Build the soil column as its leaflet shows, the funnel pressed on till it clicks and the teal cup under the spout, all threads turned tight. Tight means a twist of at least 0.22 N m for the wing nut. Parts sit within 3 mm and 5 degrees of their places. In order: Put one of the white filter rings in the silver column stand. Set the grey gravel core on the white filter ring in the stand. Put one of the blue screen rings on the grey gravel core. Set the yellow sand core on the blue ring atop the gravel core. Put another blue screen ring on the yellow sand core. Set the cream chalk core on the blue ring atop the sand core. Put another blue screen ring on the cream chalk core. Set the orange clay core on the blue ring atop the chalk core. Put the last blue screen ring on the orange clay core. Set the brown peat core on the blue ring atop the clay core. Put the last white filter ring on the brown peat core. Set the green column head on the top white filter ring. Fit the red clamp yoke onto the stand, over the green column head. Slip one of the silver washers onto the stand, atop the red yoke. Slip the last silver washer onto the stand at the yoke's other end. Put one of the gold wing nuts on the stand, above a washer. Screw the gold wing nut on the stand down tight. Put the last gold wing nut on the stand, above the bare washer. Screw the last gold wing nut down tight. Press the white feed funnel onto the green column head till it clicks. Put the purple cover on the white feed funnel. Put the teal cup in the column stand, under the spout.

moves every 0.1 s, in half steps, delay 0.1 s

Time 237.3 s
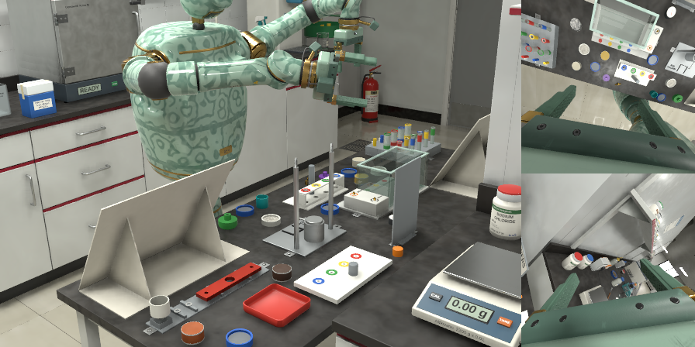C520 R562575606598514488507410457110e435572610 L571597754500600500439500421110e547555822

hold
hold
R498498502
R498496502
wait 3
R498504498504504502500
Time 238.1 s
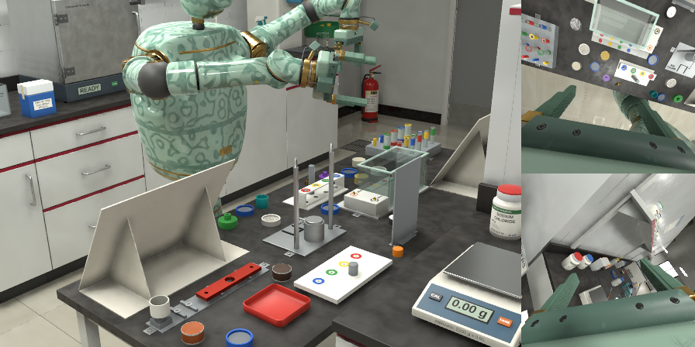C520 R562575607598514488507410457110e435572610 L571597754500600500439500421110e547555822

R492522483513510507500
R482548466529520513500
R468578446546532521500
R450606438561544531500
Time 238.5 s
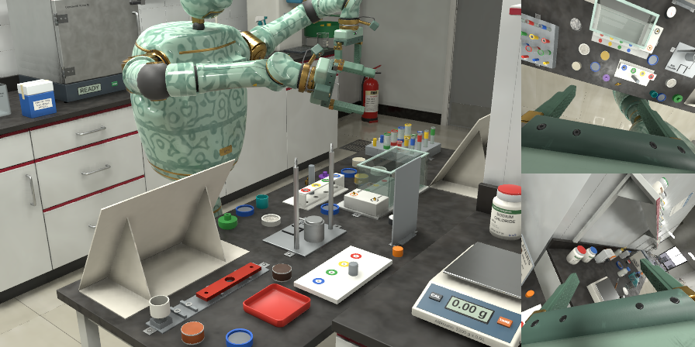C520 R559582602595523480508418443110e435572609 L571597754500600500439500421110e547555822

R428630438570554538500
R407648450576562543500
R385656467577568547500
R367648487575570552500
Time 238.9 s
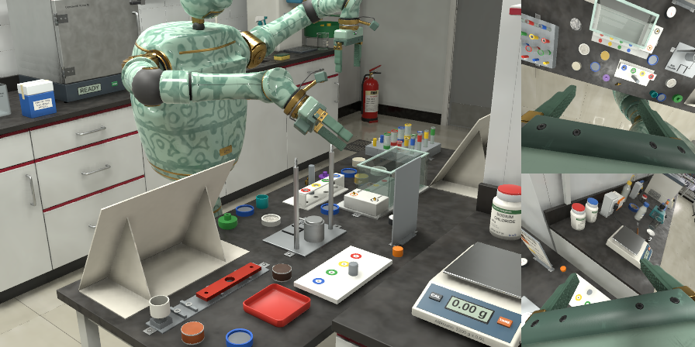C520 R540615589567567469490466406110e430576608 L571597754500600500439500421110e547555822

R358632509568570556500e484512496
R358608525560564555500e484514496
R368584534551554552500e488514497
R385558536541544547500e492512497
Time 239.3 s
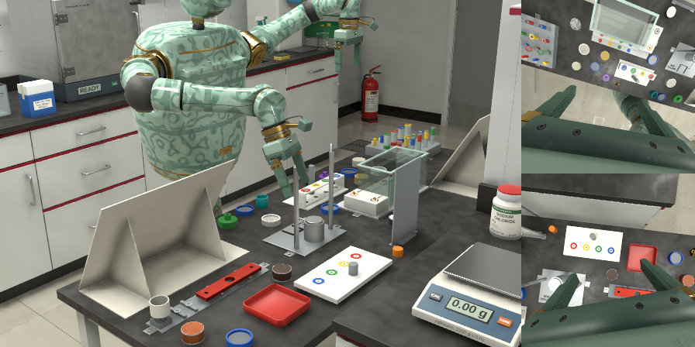C520 R511639592524596485453498412110e426579607 L571597754500600500439500421110e547555822

R410538532530534539500e494506499
R437524525521524530500e500506500
R464510514512512517500
R485504506505504507500
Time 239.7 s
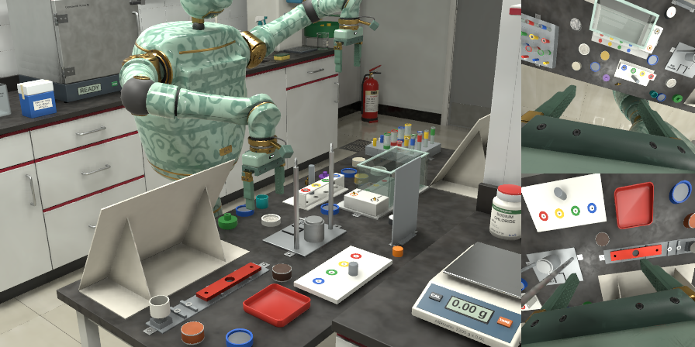C520 R497646597501600499438500421110e425581606 L571597754500600500439500421110e547555822

hold
R500498500
hold
R498498500500500500487
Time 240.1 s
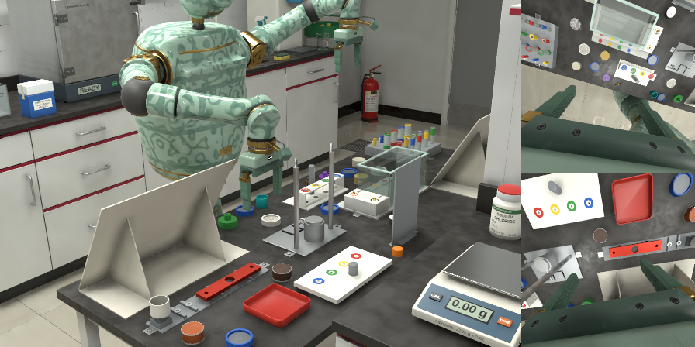C520 R497646597500600500438500422110e425580606 L571597754500600500439500421110e547555822

R488494501
R474488499500500502473
R454478499
R440474497500500500495
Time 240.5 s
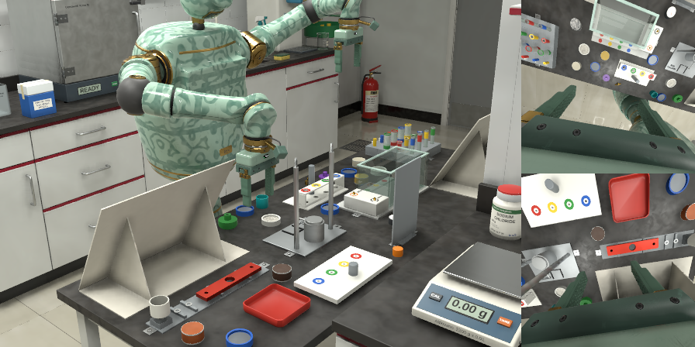C520 R493644597500600500438500422078e422580606 L571597754500600500439500421110e547555822

R446476498
R462482498
R482492500
hold
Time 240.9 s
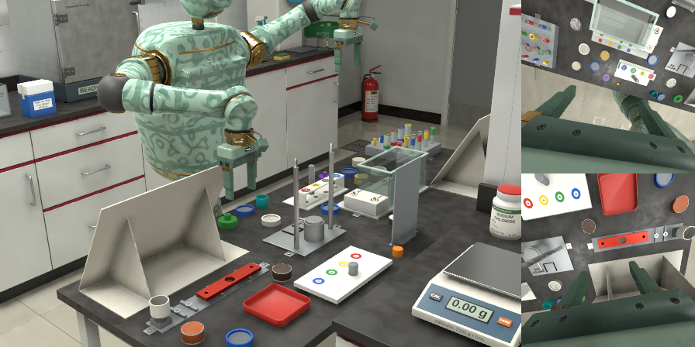C520 R483639597500600500438500422073e411578606 L571597754500600500439500421110e547555822

hold
hold
B500501500
B499507498
R500498502 B497517496
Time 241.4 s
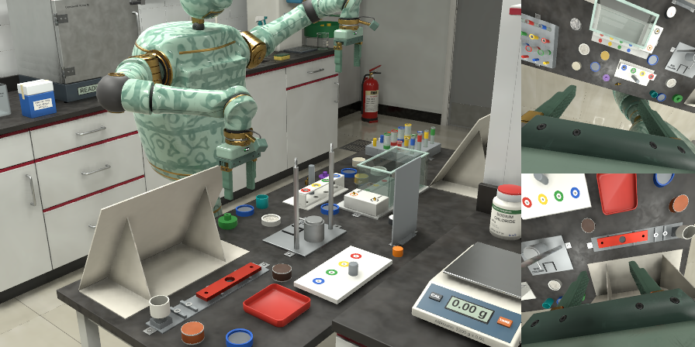C520 R483640597500600500438500422073e411578607 L571597754500600500439500421110e548555823

B495528493
B493536491
B492542490
B492545490
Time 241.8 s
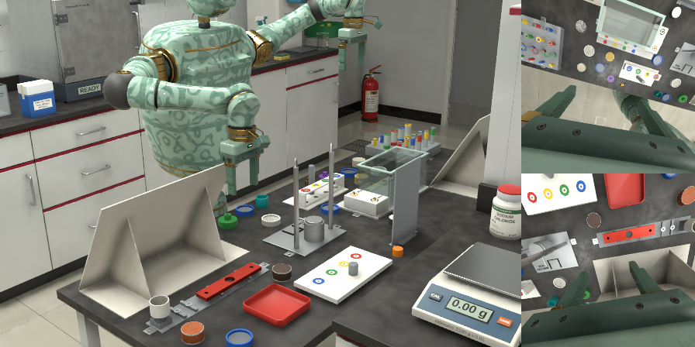C520 R486640606500600500436500423073e414578616 L576597762500600500437500422110e554555829

B493544490
B493539490
B494532492
B496523495
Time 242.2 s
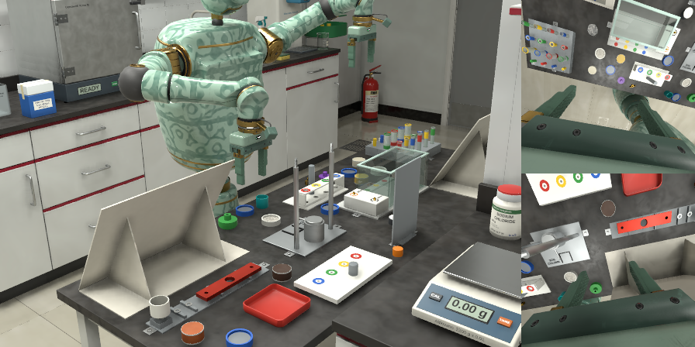C520 R491639622500600500434500425073e420578636 L587597775500600499435499424110e567555844

B498512498
hold
hold
hold
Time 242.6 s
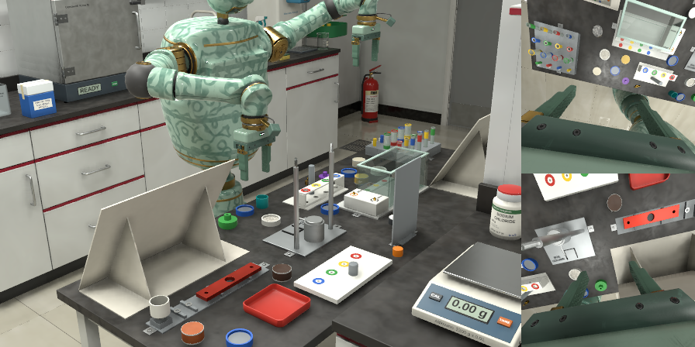C520 R492640626500600500433500425073e421578639 L589597778500600500434500425110e569555847

hold
R510514519 L512522501500504500495e510522499
R518532536 L525546497500508500487e519540496
R528550553 L539572494500510500500e523554494
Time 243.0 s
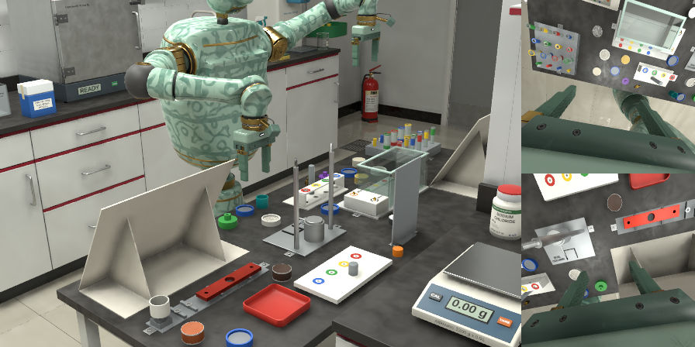C520 R493641627500600500433500425073e422578638 L590598778500600500433500426106e570556846

R533560566 L549588495500512500491
R532566576498500498500 L553596496498514500500
R525566579 L553596494498514498492
R517568580 L551598494498514498500
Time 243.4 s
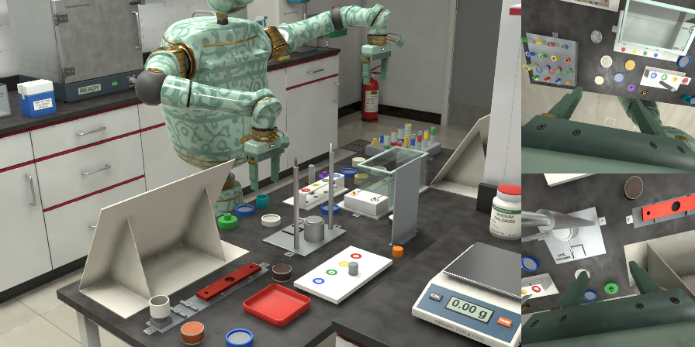C520 R500655642500600499433500426073e430584638 L601619776499600500426499433080e575568843

R513570582 L551598494498514498494
R509570583 L553598494498512498500
R505566583500500498500 L553598494498510498495
R501564581 L551598494498510498500
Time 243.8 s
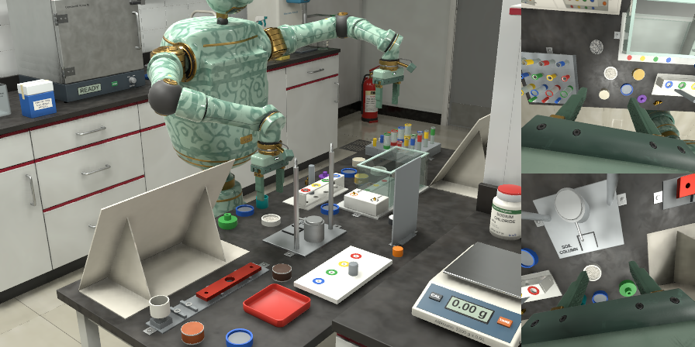C520 R503668658500600499433500426073e436590639 L611637775499600500421500439074e578572839

R502562577 L551598494498508498496
R499548560 L553598492498508498500e520528448
R499532542 L553598492
R498516520 L551596490498504496500
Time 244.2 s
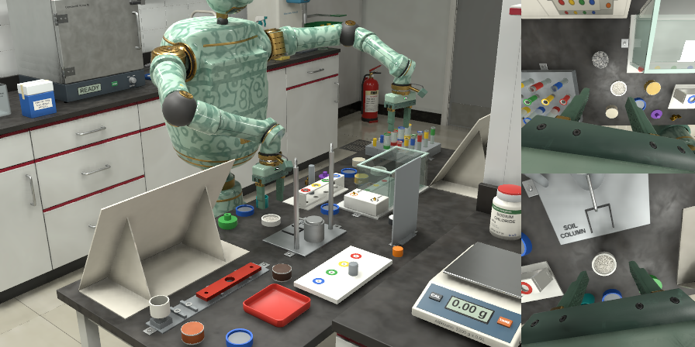C520 R503682675501600500433500426073e444599642 L623661773499600500417499445065e584581826

R499504506 L545590491
L537570494
L527548495
L515524496
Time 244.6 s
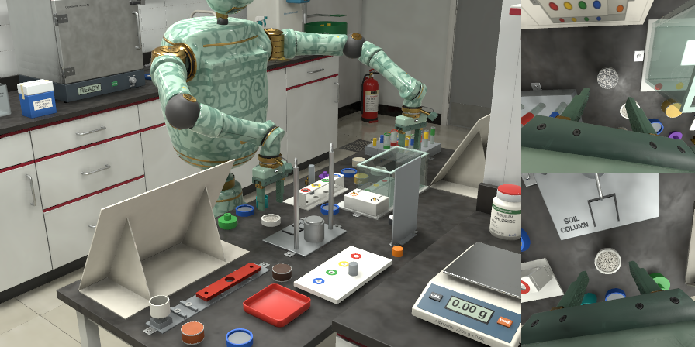C520 R503683676501600500433501426073e445600642 L632679772500600500416500446065e585590815

L504508498
hold
hold
R500518502
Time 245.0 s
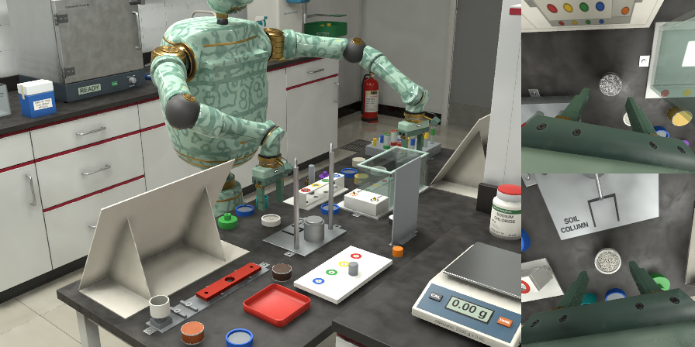C520 R503683676501600500433501426073e445600642 L633681772501600500416500446065e585591815

R498538502498500500500
R498550502
R498550500
R500540500
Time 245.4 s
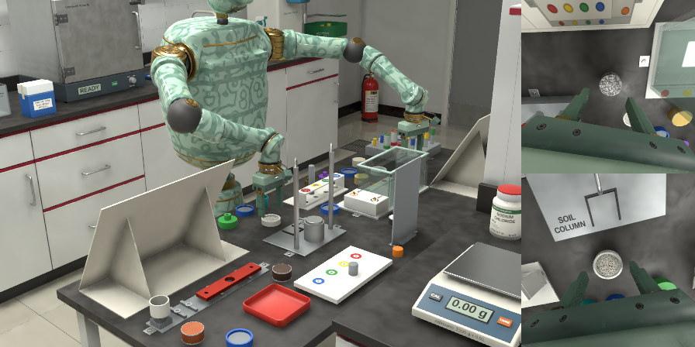C520 R503691676501600499433500426073e446606644 L633681772501600500416501446065e585591815

R498528500
R498514502
hold
R500500500
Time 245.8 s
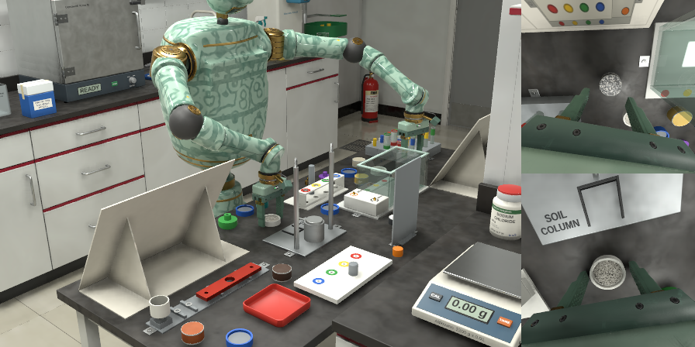C520 R503696676501600499433500426073e446608645 L633681772501600500416501446065e585591815

R500500500500500500470
hold
hold
hold
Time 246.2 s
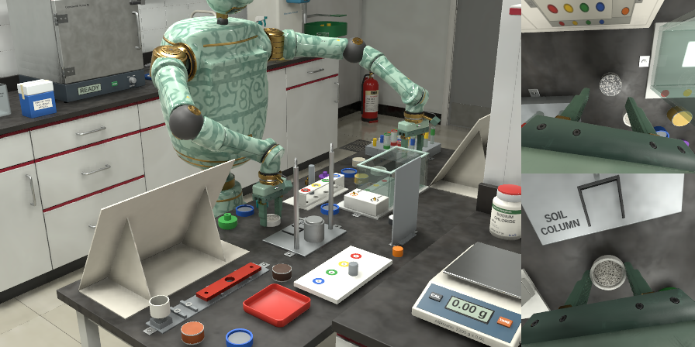C520 R503697676501600499433500426057e446608645 L633681772501600500416501446065e585591815

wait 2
R500474500
R502448496
R516424482
R528414467
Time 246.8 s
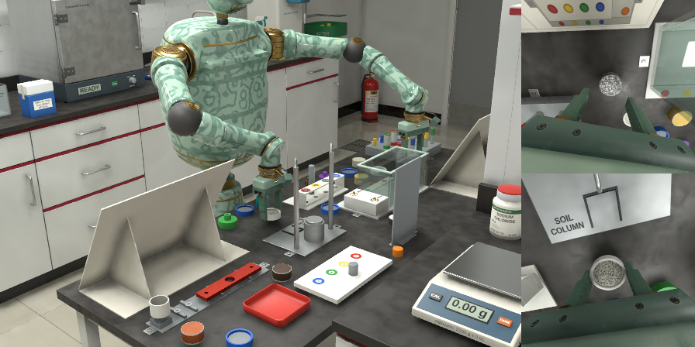C520 R504689676501600499433500426057e445605644 L633681772501600500416501446065e585591815

R544418448
R556432434
R565454423
R569474419
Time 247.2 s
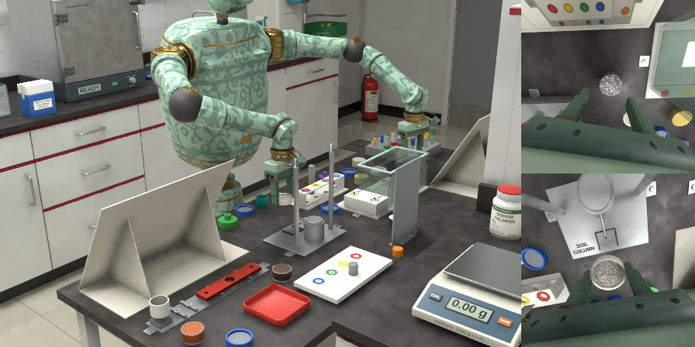C520 R516673661501600499433500426057e449594642 L633681772501600500416501446065e585591815

R573492420
R572504427
R558510444
R543510460
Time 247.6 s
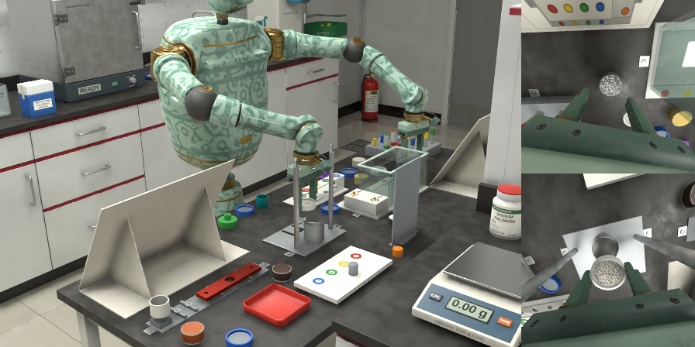C520 R530673646500600500433500426057e460597647 L633681772501600500416501446065e585591815

R520506480
hold
hold
hold
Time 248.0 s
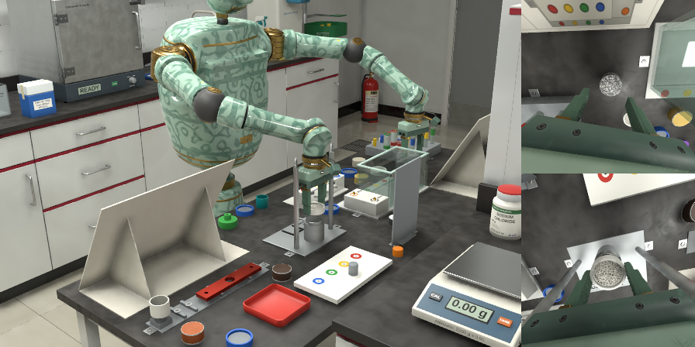C520 R533673644501600499433500426057e463598648 L633681772501600500416501446065e585591815

R500500500
R500508500
R500522502
R498530502e503510506
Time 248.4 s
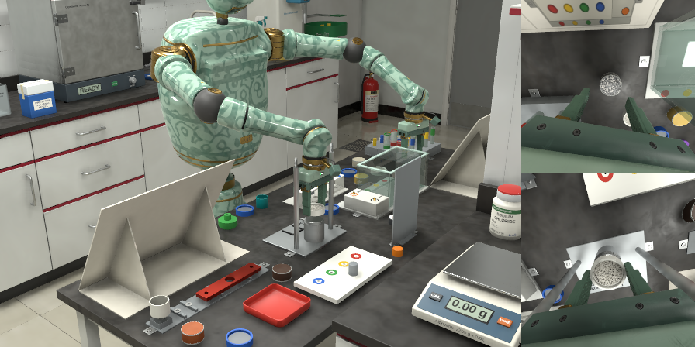C520 R533676644501600499433500426057e463599649 L633681772501600500416501446065e585591815

R498526502500500498500
R500520500
R498518502
R500512502
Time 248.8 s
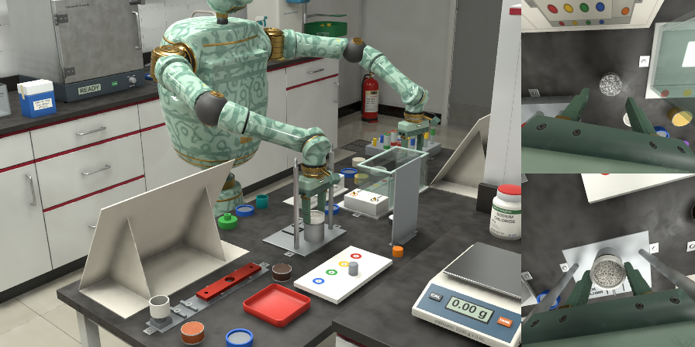C520 R533680644502600499433501426057e464601650 L633681772501600500416501446065e585591815

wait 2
R498502500
hold
R498502500500500500513
hold
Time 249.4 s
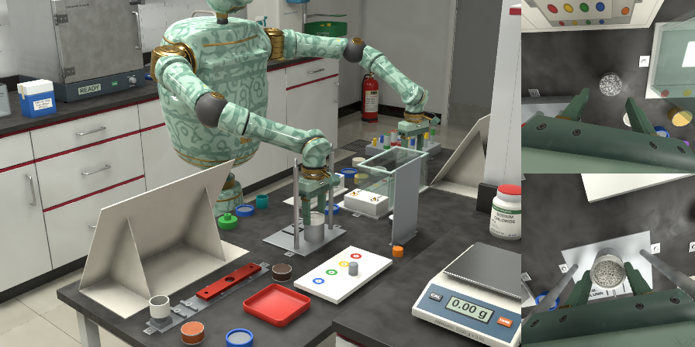C520 R533681644502600499433501426058e464601650 L633681772501600500416501446065e585591815

hold
hold
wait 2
R500480500 L498518496
R498458502500502500500 L499538490
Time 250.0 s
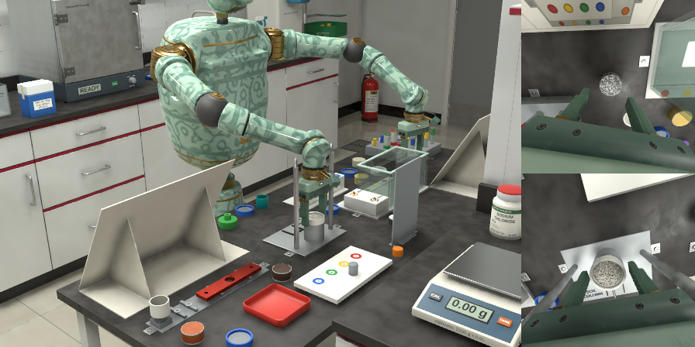C520 R533681644502600499433500426070e464601650 L633681772501600499416501446065e585592814

R489442511500506500500 L499552490
R477434522500510500497 L499554494
R462426530502516500500 L498544498
R452420533502520500500 L500530500500500500469
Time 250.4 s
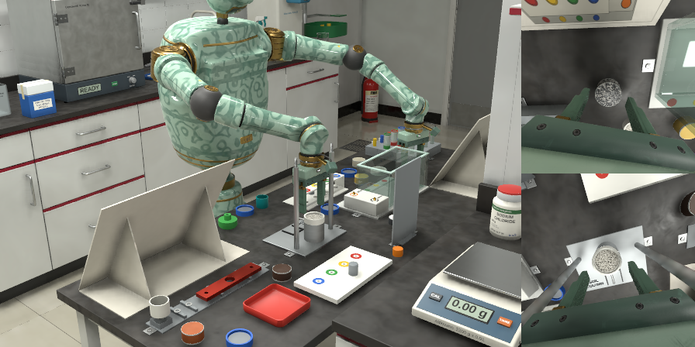C520 R530669647502600499429501430067e457592645 L633692770500600500416500446065e584600808

R439420521502522500500 L500514500
R431424504502522500500
R426434482504518502500
R424444461504512502500
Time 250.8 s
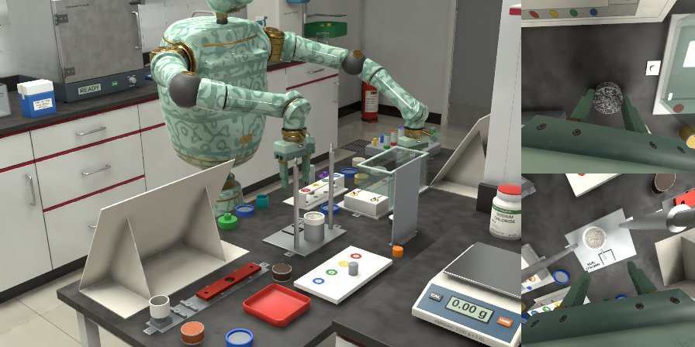C520 R518654650503600499420502440067e446584641 L633694770500600500416500446047e584601807

R428454444
R431462434
R438472427
R446478428
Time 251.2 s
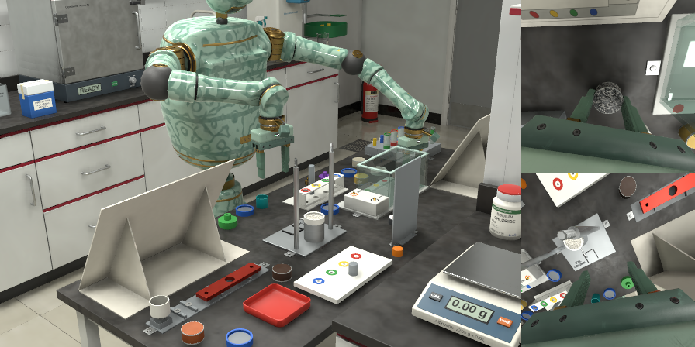C520 R501643637502600500417502444067e426579638 L633694770500600500416500446047e584601807

R460484441
R474490459
R487496476
hold
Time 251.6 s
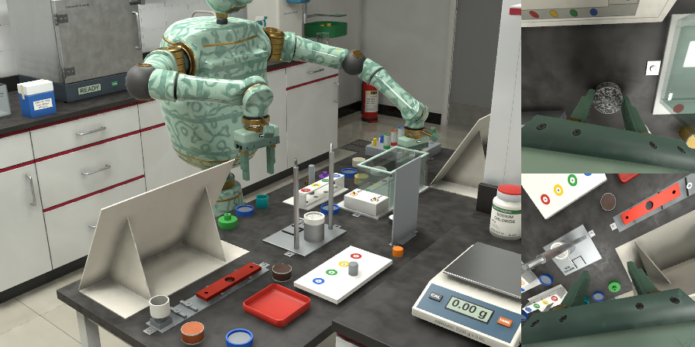C520 R494640626502600500417502444067e421579638 L633694770500600500416500446047e584601807

hold
hold
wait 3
R502500500
hold
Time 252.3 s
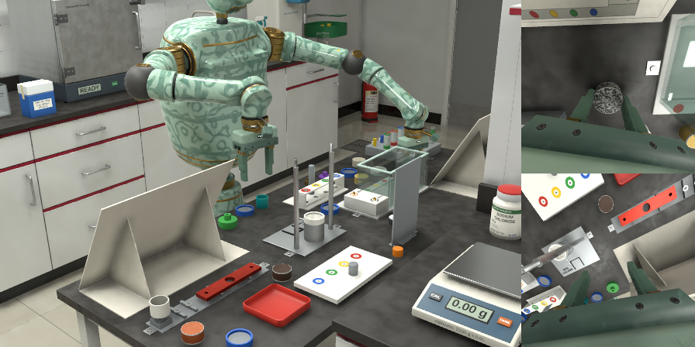C520 R494640625502600500417501444067e421579638 L633694770500600500416500446047e584601807

hold
hold
L498482500
L498456500500498500500e508462521
Re502492500 L494424501500494500500e510440533
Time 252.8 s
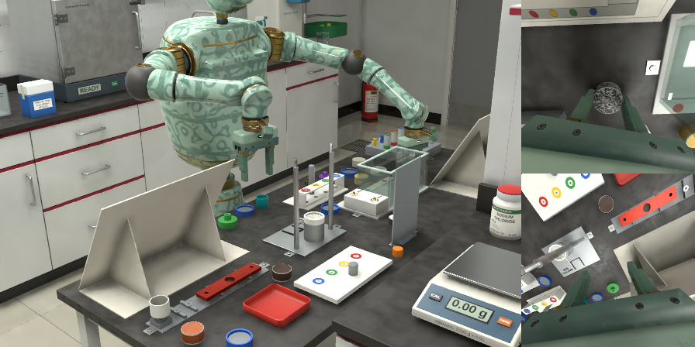C520 R494640625502600500417501444067e421579638 L633692770501600500416500446047e584598809

R498498502 L488404499500492500500
L484392496500492500500
L479392494500492502500
L468398482500492502500
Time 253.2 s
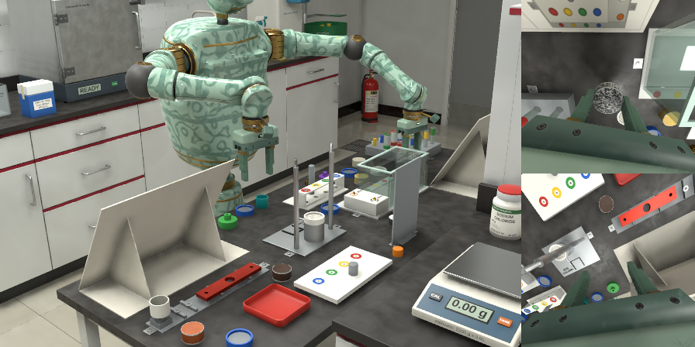C520 R494640625502600500417501444067e422578638 L630672769502600499419501441047e585584818

L455406471500492502500
L444418458502492502500e498454502
L435432447502492502500e497454492
L428444438500494500500e500460478
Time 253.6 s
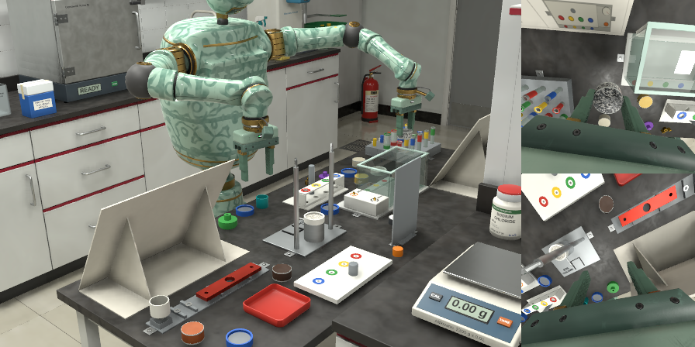C520 R494640625502600500417501444067e422578638 L621654762501600499423500436047e584574820

L425454433500496500500
L423462433500496502500
L421466431
L423470431
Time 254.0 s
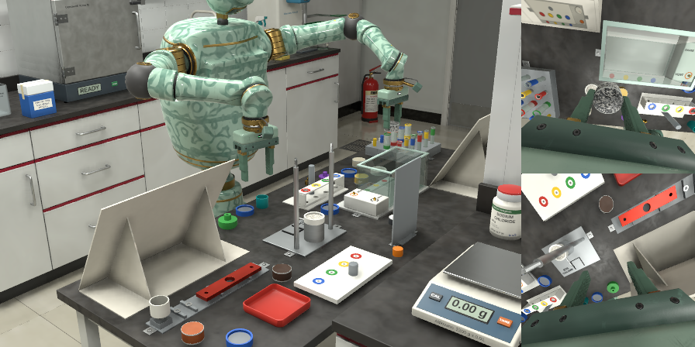C520 R494640625502600500417501444067e422578638 L605645748501600499425500434047e584568813

L429474436500500500500
L445482450
L462488466
L480494484
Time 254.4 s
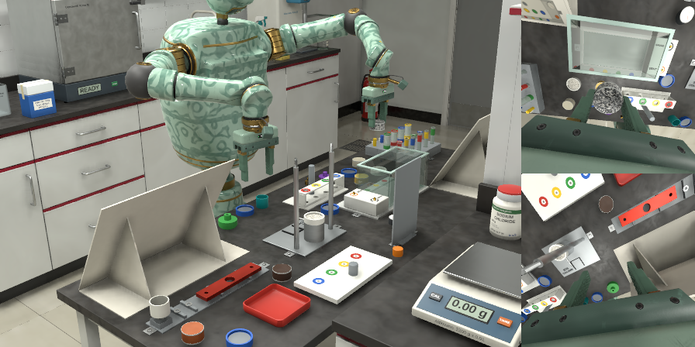C520 R494640625502600500417501444067e422578638 L592640735501600500425500434047e584564804

hold
L500498500
hold
hold
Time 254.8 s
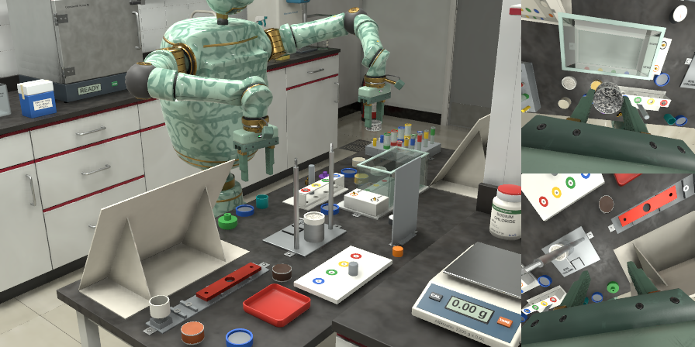C520 R494640625502600500417501444067e422578638 L590640734501600499425500434047e584564803

B500495500
B500485499
B499475499
B499466499
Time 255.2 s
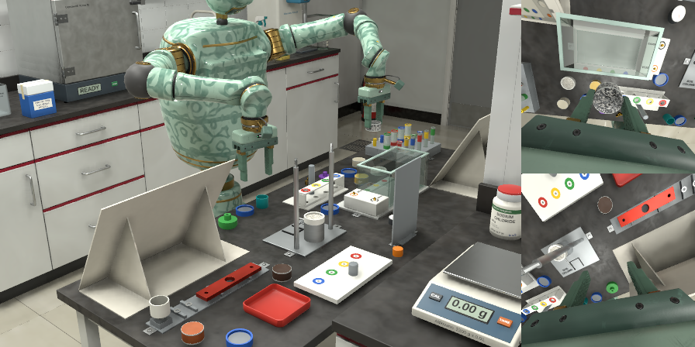C520 R491640623502600500417501444067e417578634 L588640731500600499425500434047e580564799

B499457499
B498451499
B498448499
B498445499
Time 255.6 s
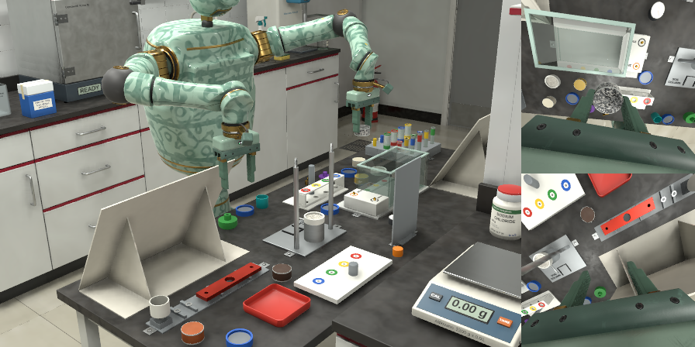C520 R480640611502600500417501445067e407578624 L576640719501600499425500434047e570564788

B498445499
B499448498
B499453498
B499460499
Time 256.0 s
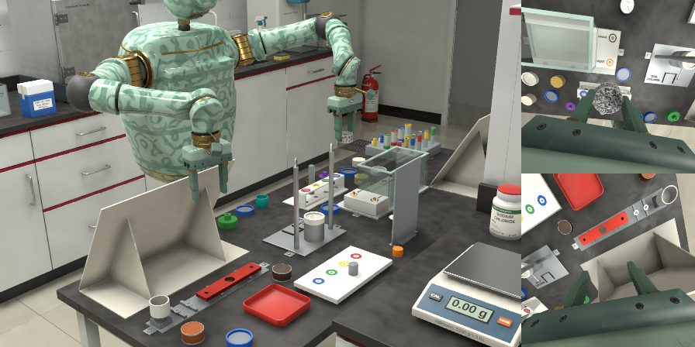C520 R463640594502600500417502445067e391578608 L560640701501600499425500434047e554564771

B499469499
B499479499
L502500504 B499489500
hold
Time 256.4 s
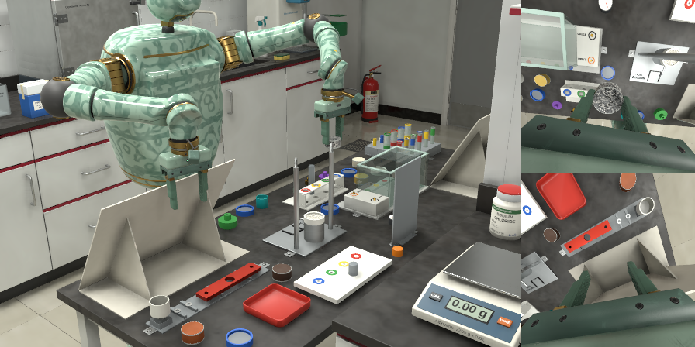C520 R452640583502600500416502445067e380578597 L550640690501600499424500435047e544564760

hold
hold
hold
R498478500 L482500482500494500500
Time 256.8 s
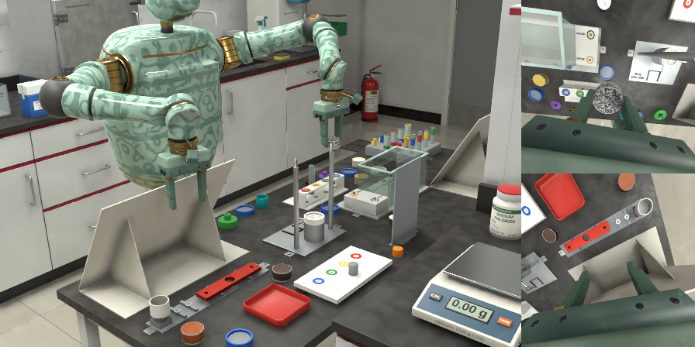C520 R452640583502600500416501445067e380578597 L550640691501600499424500434047e544564761

R500458502 L466502462500488500500
R500452500 L448508440500488500500
R498460500 L436516427500492500500
R500476500 L426520419500494500500
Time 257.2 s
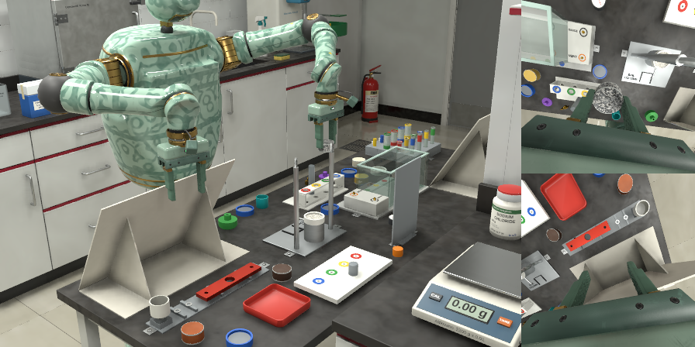C520 R452632584502600500416501445067e380574598 L542641681501600500429500429047e542563748

R500492500 L429522418500494500500
L435530416498496500500
L447540414498496500500
L471556414
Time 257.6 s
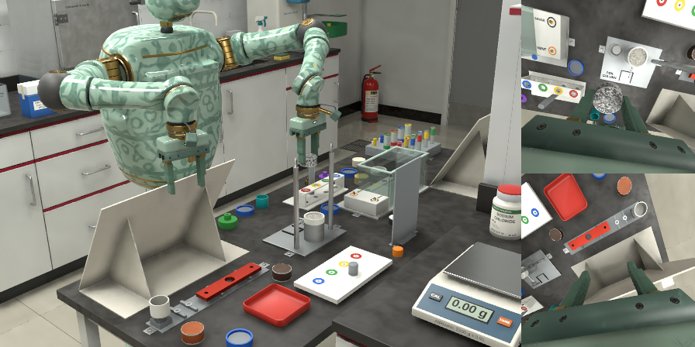C520 R452631583502600500416501445067e380574598 L527648663501600500432500427047e536567728

L495570419
L520576430
L535574441
L537560458
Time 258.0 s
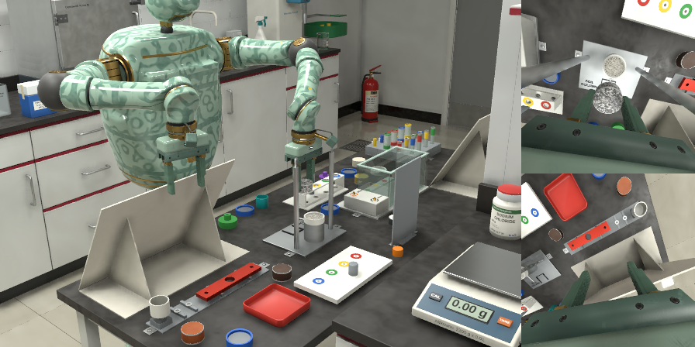C520 R452631583502600500416501445067e380574598 L527662647500600501433500426047e527583713

L529542475
L517520488
hold
hold
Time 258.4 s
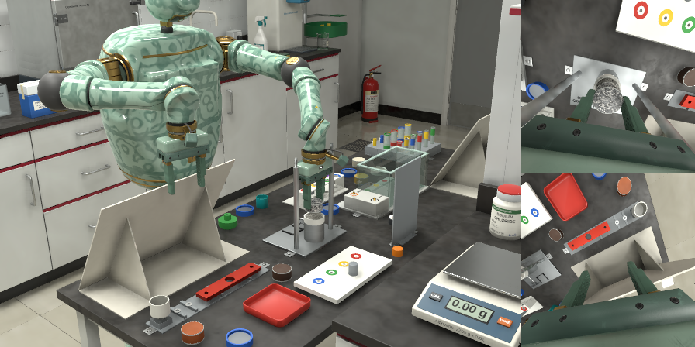C520 R452631583502600500416501445067e380574598 L532670642500600500433500426047e524590710

hold
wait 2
R498498500
hold
hold
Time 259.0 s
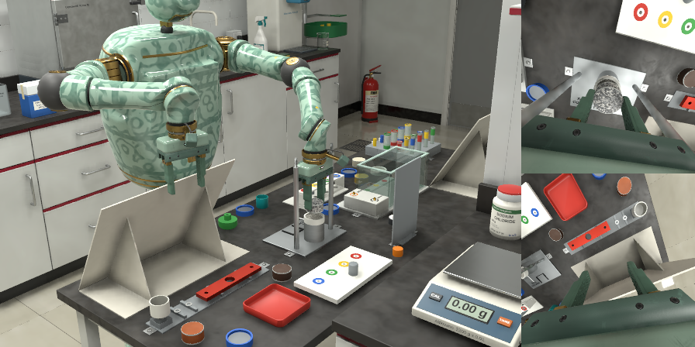C520 R452631583502600500416501445067e380574598 L532670642501600500433500426047e524590710

hold
L500512502
L500522504
R498500502 L498524504
